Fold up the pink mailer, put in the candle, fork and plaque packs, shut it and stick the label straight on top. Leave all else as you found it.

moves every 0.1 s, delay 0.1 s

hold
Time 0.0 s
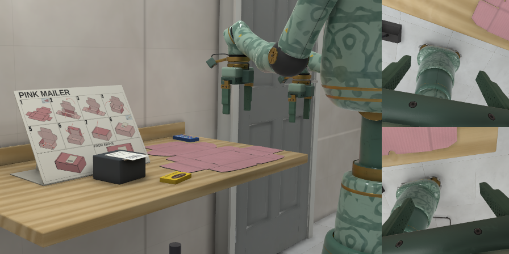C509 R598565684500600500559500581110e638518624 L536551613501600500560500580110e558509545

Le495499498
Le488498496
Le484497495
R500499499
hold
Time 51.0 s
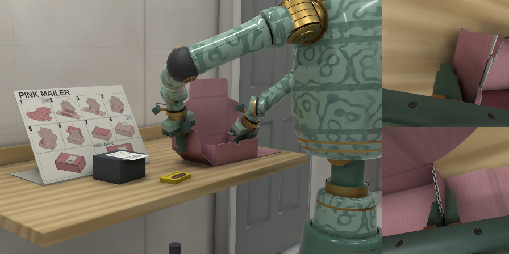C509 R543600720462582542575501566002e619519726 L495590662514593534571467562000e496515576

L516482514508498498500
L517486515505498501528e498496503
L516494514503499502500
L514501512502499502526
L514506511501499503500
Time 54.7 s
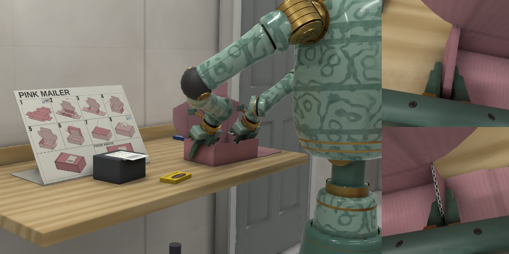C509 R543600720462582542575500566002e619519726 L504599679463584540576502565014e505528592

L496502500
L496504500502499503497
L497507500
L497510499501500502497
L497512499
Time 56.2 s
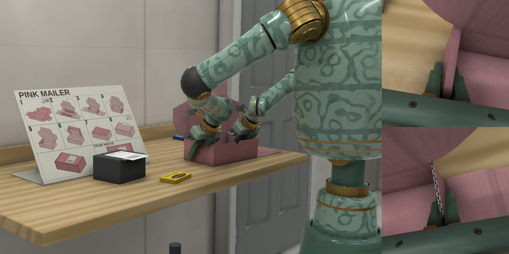C509 R543600720463582542575500566002e619519726 L504599679462583540576502565014e505528592

hold
hold
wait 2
R499501501500500500500
hold
hold
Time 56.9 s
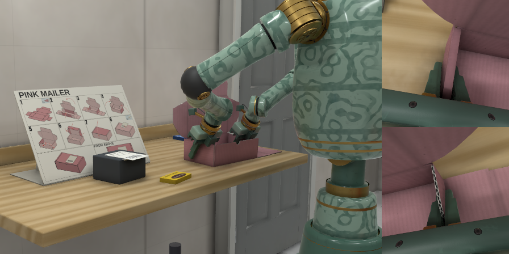C509 R543600720463583542575500566002e619519726 L504599679463584540576503565014e505528592

hold
R499501501500500500540 L496511500503500503486
R499501501500500500540 L496508500
R499501501500500500540 L497507501
R500499500500500500515 L497507501
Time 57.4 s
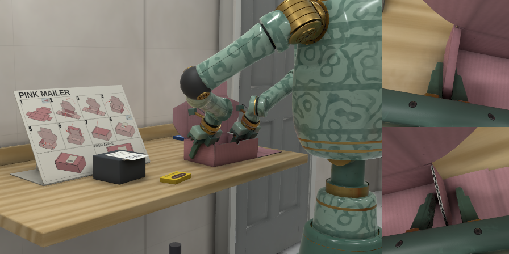C509 R543600720463583542575500566044e619519726 L504599679463584540576502565009e504528592

R505490495501500500500
R511480489500500500500
R516470483499500499500
R519464483497500497500e510481513
R524465496494500495500e516474518
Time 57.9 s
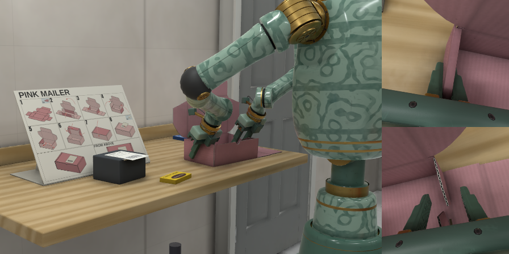C509 R549590714463583541575500566050e622516729 L504599679463584540575502566009e505528592

R529472512491500492460
R532480525489501490460
R533486533487501488460
R533495534486500488480
R532502533486500488500
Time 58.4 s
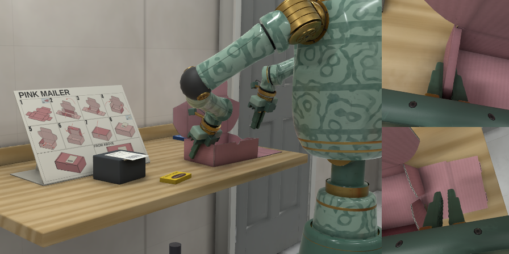C509 R565578724478594525575500566010e637503739 L504599679463584540576502565009e504528592

R532508531486500487500
R530514528486500488500
R524526522489500490500
R518536516492500493500 L496507500502500504500
R509536508496500496500
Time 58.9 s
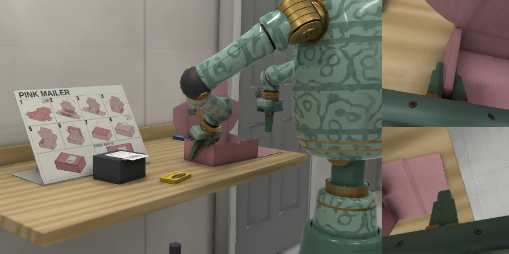C509 R580587739498600503575500566000e648501741 L504599679463584540576502565009e504528592

R503529503
R500516500
R499505500
hold
hold
hold
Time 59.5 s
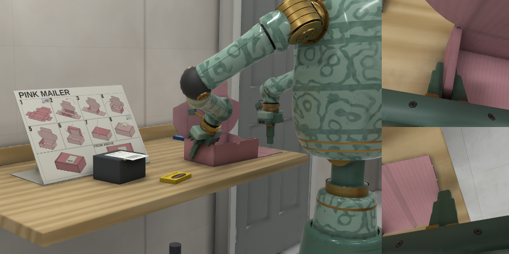C509 R582597740500600501575500566000e646508739 L504599679463584540576502565009e504528592

hold
R499500500
R498500500
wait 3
R502509501
R505517502
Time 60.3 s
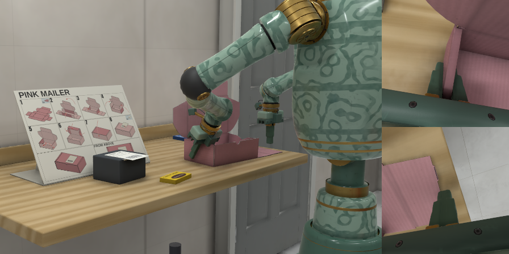C509 R582597740500600501575500566000e646508739 L504599679463584540576502566009e504528592

R503516501
R500511500
R497505497
R495501495e494498500
R494498496
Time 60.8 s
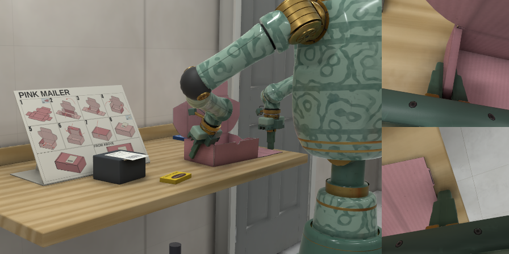C509 R583602740500600501575499566000e645511738 L504599679463584540576502565009e504528592

R496493497499499500500
R497488498498499502500
R496487497497500503500
R496491498
hold
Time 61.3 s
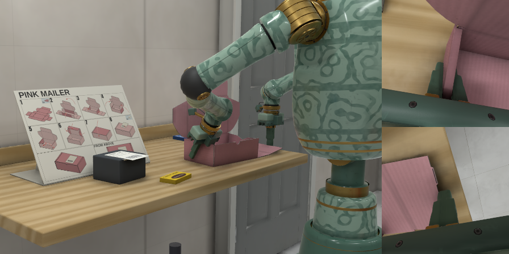C509 R582598739498600498575503566000e646509739 L504599679463584540575502566009e504528592

hold
hold
R494492496496500505500
R491484493492500510500
R488482489489500512500
R485483487488500512500
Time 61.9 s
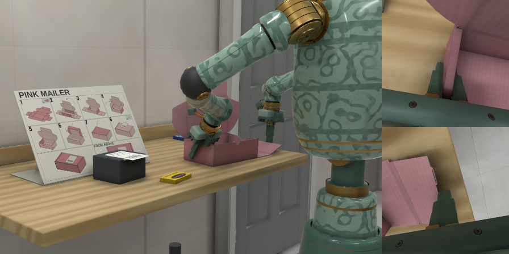C509 R580594738492599493574511566000e649507740 L504599679463584540575502566009e504528592

R482485485488500513500
R480489483489500513500
R480494483491500510500
R481499484495500506500
R487512490501500499500
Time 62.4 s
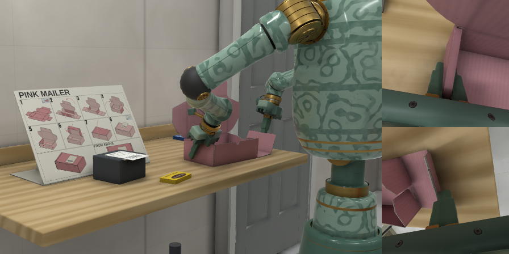C509 R572587731472592475569538562000e654509739 L504599679463584540575502566009e504528592

R494524495507500492500
R499529498510500488500
R501528500512500486500
R500522501512500486500
R499515501511500488500
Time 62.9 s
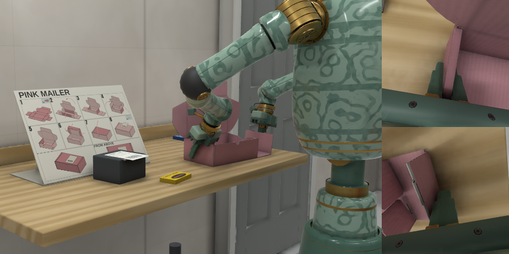C509 R570598728484598486573521565000e643512737 L504599679463584540575502566009e504528592

R497507499508500492500
R497502498
R497496498502500501500
R497492499501500504500e506493504
R497488499501500507500e511491506
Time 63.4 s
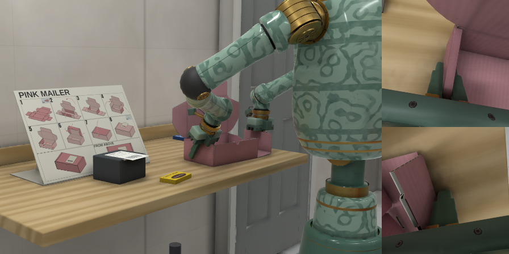C509 R569602727495600497575505566000e635512736 L504599679463584540576502566009e504528592

R496485498501501510500
R494483496498501513500
R492481494495501515500
R489480491494501515500
R487479490494502515500
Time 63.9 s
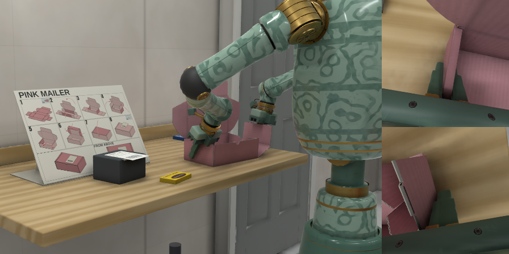C509 R566593726475597495573522565000e644509739 L504599679463584541576502565009e504528592

R485478488494502513500
R485479488496502511510
R484482487499502507500
R483487486502502504518
R483495486502501503500
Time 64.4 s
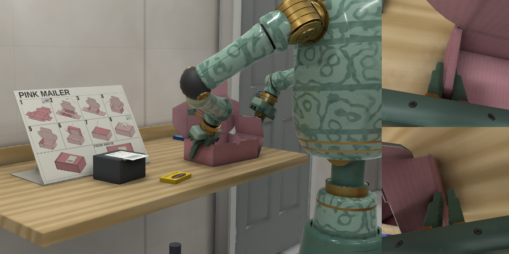C509 R559582719455589489568542560010e650509739 L504599679463584541576502565009e504528592

R485502488502501502526
R486507489504501500500
R486508489506501499500
R486512491510502496500
R487516495514502493500
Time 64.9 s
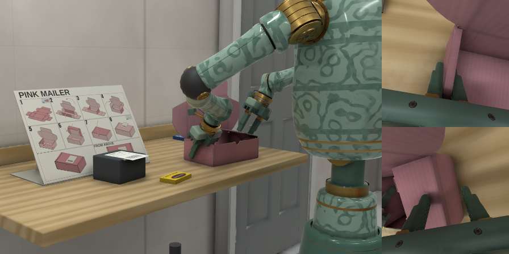C509 R552583713453588497569539561054e642512737 L504599679463584541576502565009e504528592

R488518500517502493500
R490519504519502494500
R492518508519503496500e474510486
R495516509517502498492e480509487
R498515510515501500500
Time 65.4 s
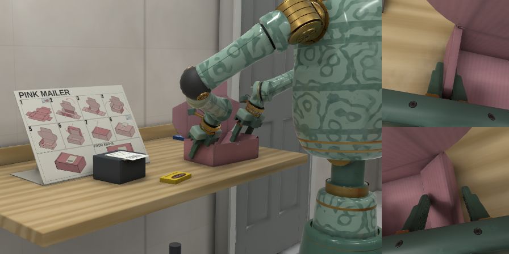C509 R546591712461589525574513566054e627518731 L504599679463584540576502566009e504528592

R501515511513501500476
R503514510510500498500
R504511510508500497486
R503511508
R503513506502500499493
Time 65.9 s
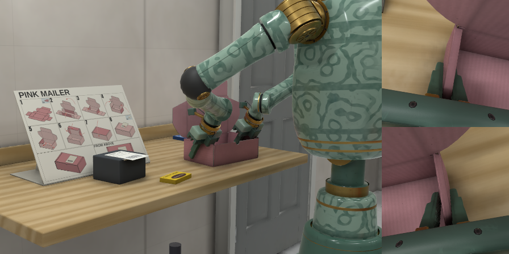C509 R545596716463582543574499567015e623522726 L504599679463584540575502566009e505528592

hold
R501513504502500499500
R501514504
R500516504
R501517504
